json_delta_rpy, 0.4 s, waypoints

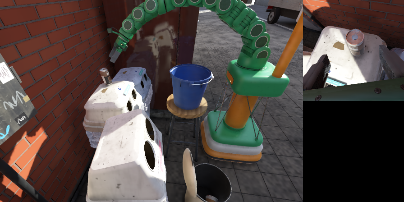R 958 201 969, 55 33 -77, 45 -89 -6, 94. Camera 558 1075 1305, 14 -79 -59, -99 -15 -3

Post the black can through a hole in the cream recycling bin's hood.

{"arm": {"position": {"x": 9.3, "y": 4.5, "z": -12.4}, "grip": 0.97}}
